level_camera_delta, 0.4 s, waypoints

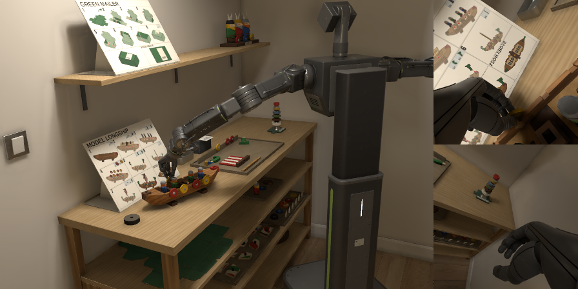R 734 480 2265, 0 100 0, -53 0 85, 19, tips 12 24 105, 20 55 105, 5 55 105, -9 34 56, -18 33 50. L -219 652 1624, -4 99 -13, 67 -7 -74, 2, tips 12 -32 104, 19 -46 105, 5 -46 105, -8 -36 47, -18 -35 43. Base. Camera 1574, -1 30 95, 100 4 0

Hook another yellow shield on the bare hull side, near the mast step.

R500500500500500500501t500500499r500500499l499500499 L498503499497500502498t501490497i499506498m499506497r500500500l500500500 B500500500
